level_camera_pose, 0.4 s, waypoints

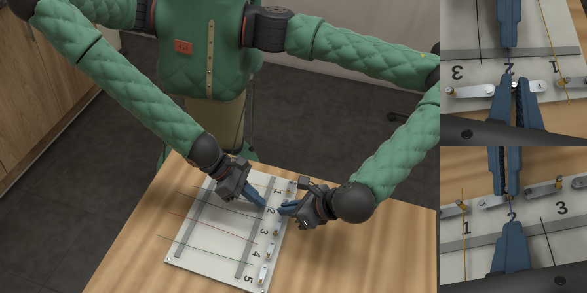R 110 843 628, 72 65 -26, -34 0 -94, 0. L 171 841 604, -57 70 43, 60 0 80, 8. Base. Camera 1679, 1 71 70, 100 -1 0
R527711407572565474466500406000 L543710401443570543560500580008 B500500500

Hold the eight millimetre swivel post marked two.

R531711406572565474466500406000 L543711401443570542560500580000
